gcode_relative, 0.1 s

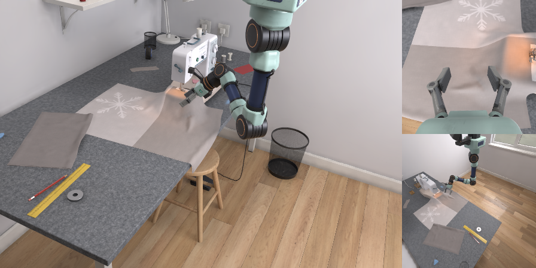R 370 -169 126, 70 16 -70, 23 -97 1, 78. Base. Camera -309 1245 969, 32 -77 -55, -90 -43 8

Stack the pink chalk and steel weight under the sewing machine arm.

G91 G1 X2.4 Y24.4 Z-1.5 A-0.1 B0.2 C1.1 S77.7
